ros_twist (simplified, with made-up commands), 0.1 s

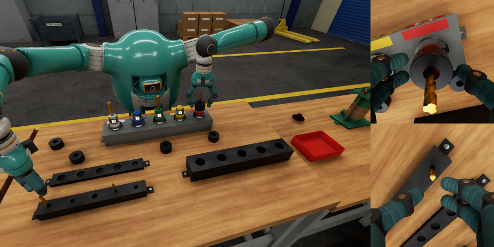R 626 -343 120, 0 0 -100, -73 -68 0, 19, tips 0 -19 145, 12 18 147, -12 17 147. L 352 190 124, 2 0 -100, 33 94 0, 54, tips 0 36 146, 12 -35 146, -12 -35 147. Base. Camera 969 -61 549, -74 22 -63, 26 96 3

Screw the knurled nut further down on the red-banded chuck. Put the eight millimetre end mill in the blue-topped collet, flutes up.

right_twist: {linear: {x: 0.000, y: 0.000, z: 0.000}, angular: {x: 0.00, y: 0.00, z: 0.00}}
right_gripper: {position: 0.019}
right_thumb: {thumb_x: 0.000, thumb_y: 0.000, thumb_z: 0.000}
right_index: {index_x: 0.000, index_y: 0.000, index_z: 0.000}
right_middle: {middle_x: 0.000, middle_y: 0.000, middle_z: 0.000}
left_twist: {linear: {x: -0.003, y: -0.007, z: 0.000}, angular: {x: -0.03, y: -0.01, z: 0.07}}
left_gripper: {position: 0.054}
left_thumb: {thumb_x: 0.000, thumb_y: 0.000, thumb_z: 0.000}
left_index: {index_x: 0.000, index_y: 0.000, index_z: 0.000}
left_middle: {middle_x: 0.000, middle_y: 0.000, middle_z: 0.000}
cmd_vel: {linear: {x: 0.000, y: 0.000}, angular: {z: 0.00}}
